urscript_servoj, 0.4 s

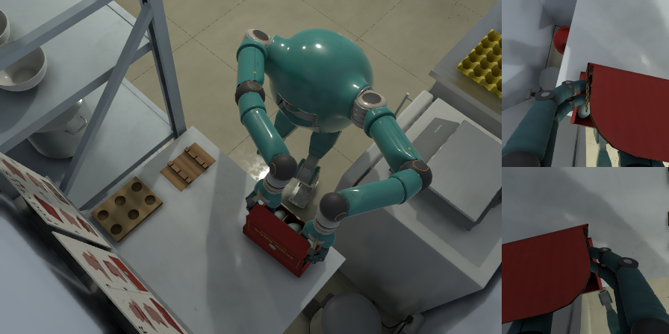R joints 148 8 -83 32 -86 97 -21, 607 124 157, 29 -10 -95, -27 -96 2, 0, tips 0 -6 144, 12 8 146, -12 7 145. L joints 135 79 -81 82 -83 91 -53, 628 317 157, 29 3 -96, 7 -100 -1, 0, tips 0 9 144, 12 -5 146, -12 -5 145. Torso joints 331. Base. Camera 1022 332 1376, -39 -23 -89, -56 83 4
servoj([2.5762, 0.1478, -1.4438, 0.5564, -1.4943, 1.6985, -0.3622]) # right
rq_move(255) # right
set_thumb([0.000, -0.006, 0.144]) # right
set_index([0.012, 0.008, 0.146]) # right
set_middle([-0.012, 0.007, 0.145]) # right
servoj([2.3522, 1.3736, -1.4191, 1.4375, -1.4571, 1.5920, -0.9180]) # left
rq_move(255) # left
set_thumb([0.000, 0.009, 0.144]) # left
set_index([0.012, -0.005, 0.146]) # left
set_middle([-0.012, -0.005, 0.145]) # left
set_torso([0.331])
set_base([0.000, 0.000, 0.0000])

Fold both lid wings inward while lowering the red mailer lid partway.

servoj([2.5801, 0.1299, -1.4431, 0.5272, -1.4952, 1.6936, -0.3775]) # right
set_thumb([0.000, 0.023, 0.124]) # right
set_index([0.012, -0.019, 0.131]) # right
set_middle([-0.012, -0.016, 0.133]) # right
servoj([2.3530, 1.3703, -1.4159, 1.4439, -1.4550, 1.5866, -0.9057]) # left
set_thumb([0.000, -0.020, 0.125]) # left
set_index([0.012, 0.019, 0.132]) # left
set_middle([-0.012, 0.017, 0.132]) # left
set_base([0.000, 0.000, 0.0001])
